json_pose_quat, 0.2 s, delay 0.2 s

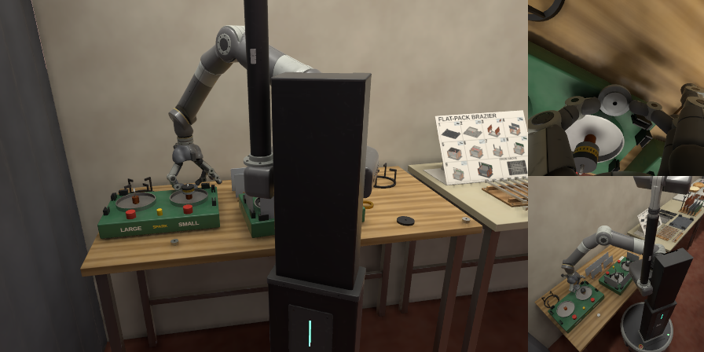R 302 608 72, 0 -1 -100, 83 -56 1, 44, tips 0 -36 159, 30 112 167, 0 31 161, -30 110 168. Base. Camera -921 -193 656, 87 35 -36, 36 -93 -3
{"arm": {"position": [0.302, 0.608, 0.072], "rotation": [0.004, 0.884, 0.467, 0.000], "gripper": 0.044, "thumb": [0.000, -0.036, 0.159], "index": [0.030, 0.112, 0.167], "middle": [0.000, 0.031, 0.161], "ring": [-0.030, 0.110, 0.168]}, "base": [0.000, 0.000, 0.000]}

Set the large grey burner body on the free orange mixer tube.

{"arm": {"position": [0.302, 0.608, 0.077], "rotation": [0.005, 0.884, 0.467, 0.000], "gripper": 0.029, "thumb": [0.000, -0.026, 0.155], "index": [0.030, 0.099, 0.175], "middle": [0.000, 0.015, 0.154], "ring": [-0.030, 0.098, 0.175]}}
